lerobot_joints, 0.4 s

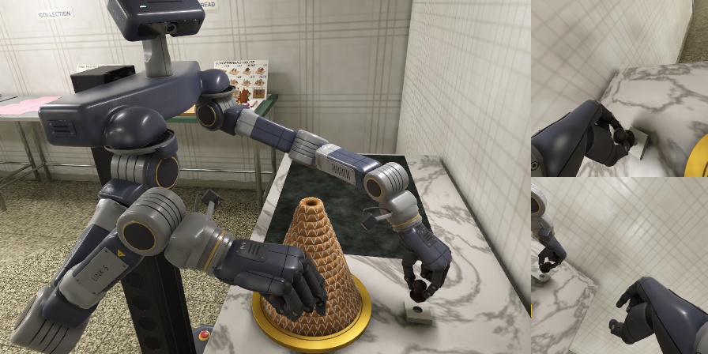R joints 104 57 -56 119 74 -70 -2, 416 -423 242, 43 0 -90, 90 0 43, 12, tips 15 28 124, 15 67 126, 7 43 74, -10 40 66, -22 39 59. L joints -16 74 -62 38 50 -57 15, 629 -167 70, 0 0 -100, -80 59 0, 7, tips 15 -29 124, 16 -58 126, 7 -44 67, -10 -41 59, -21 -41 53. Torso joints 585. Base. Camera 456 -782 617, -21 88 -43, 98 21 -5
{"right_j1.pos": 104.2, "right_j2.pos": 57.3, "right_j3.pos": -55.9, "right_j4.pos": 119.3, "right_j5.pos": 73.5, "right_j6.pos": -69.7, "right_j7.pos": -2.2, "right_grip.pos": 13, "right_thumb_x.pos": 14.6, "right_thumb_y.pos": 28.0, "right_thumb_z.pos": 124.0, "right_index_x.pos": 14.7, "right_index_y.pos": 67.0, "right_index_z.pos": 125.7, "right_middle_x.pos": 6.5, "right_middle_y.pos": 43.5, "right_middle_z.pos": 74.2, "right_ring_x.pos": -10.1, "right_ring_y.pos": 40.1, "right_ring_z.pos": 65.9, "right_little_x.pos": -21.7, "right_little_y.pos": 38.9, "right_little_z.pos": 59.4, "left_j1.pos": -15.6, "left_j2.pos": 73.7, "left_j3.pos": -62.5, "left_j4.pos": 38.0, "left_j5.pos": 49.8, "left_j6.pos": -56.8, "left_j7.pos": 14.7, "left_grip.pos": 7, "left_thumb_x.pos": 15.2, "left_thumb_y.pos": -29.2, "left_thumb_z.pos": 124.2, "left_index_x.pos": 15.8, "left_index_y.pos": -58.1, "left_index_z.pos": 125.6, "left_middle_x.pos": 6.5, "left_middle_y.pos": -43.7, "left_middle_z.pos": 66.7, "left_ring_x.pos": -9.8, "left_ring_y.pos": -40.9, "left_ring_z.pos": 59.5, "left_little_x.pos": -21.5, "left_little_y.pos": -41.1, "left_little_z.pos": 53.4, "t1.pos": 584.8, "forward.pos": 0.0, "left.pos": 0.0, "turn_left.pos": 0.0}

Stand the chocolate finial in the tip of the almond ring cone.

{"right_j1.pos": 104.2, "right_j2.pos": 57.4, "right_j3.pos": -55.9, "right_j4.pos": 119.3, "right_j5.pos": 73.6, "right_j6.pos": -69.8, "right_j7.pos": -2.2, "right_grip.pos": 13, "right_thumb_x.pos": 14.8, "right_thumb_y.pos": 28.4, "right_thumb_z.pos": 124.1, "right_index_x.pos": 14.5, "right_index_y.pos": 66.7, "right_index_z.pos": 125.6, "right_middle_x.pos": 6.5, "right_middle_y.pos": 42.8, "right_middle_z.pos": 73.4, "right_ring_x.pos": -10.1, "right_ring_y.pos": 40.1, "right_ring_z.pos": 65.9, "right_little_x.pos": -21.1, "right_little_y.pos": 39.7, "right_little_z.pos": 58.6, "left_j1.pos": -11.7, "left_j2.pos": 80.4, "left_j3.pos": -62.0, "left_j4.pos": 49.4, "left_j5.pos": 53.9, "left_j6.pos": -68.2, "left_j7.pos": 16.1, "left_grip.pos": 0, "left_thumb_x.pos": 15.9, "left_thumb_y.pos": -34.9, "left_thumb_z.pos": 123.3, "left_index_x.pos": 16.8, "left_index_y.pos": -52.2, "left_index_z.pos": 123.8, "left_middle_x.pos": 6.5, "left_middle_y.pos": -43.6, "left_middle_z.pos": 66.5, "left_ring_x.pos": -9.9, "left_ring_y.pos": -41.1, "left_ring_z.pos": 59.3, "left_little_x.pos": -21.1, "left_little_y.pos": -41.1, "left_little_z.pos": 53.3, "t1.pos": 584.2, "forward.pos": 0.0, "left.pos": 0.2, "turn_left.pos": 0.0}
